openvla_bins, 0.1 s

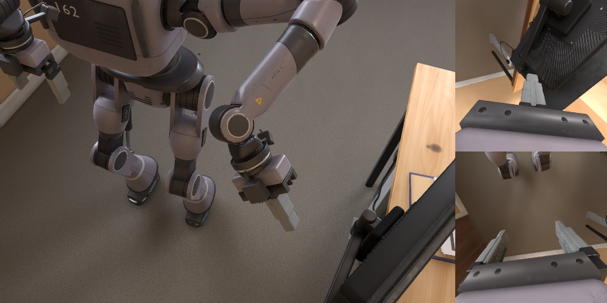R -385 -132 839, 0 56 83, 93 31 -21, 94. L 111 124 719, 50 81 29, 74 -23 -63, 0. Camera 1715, 0 -56 -83

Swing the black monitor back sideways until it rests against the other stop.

128 128 128 128 128 128 255 138 139 126 119 136 122 0
